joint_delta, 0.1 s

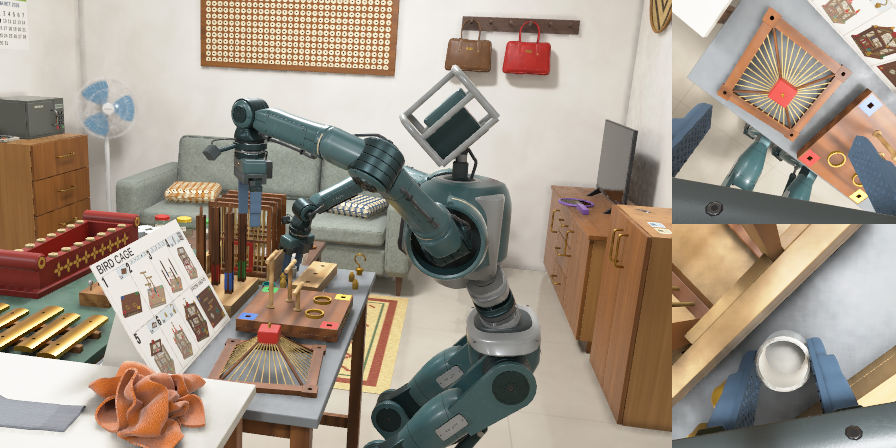R joints 101 53 -122 93 -99 62 -107, 525 -347 28, 21 -13 -97, -51 -86 0, 37. L joints 147 45 -130 80 -55 101 -126, 460 330 362, 0 0 -100, 48 -88 0, 110. Torso joints 261. Base. Camera 55 1657 689, 16 -96 -24, -98 -17 5

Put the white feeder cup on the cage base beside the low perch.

R507503502503503508498490 B500500500
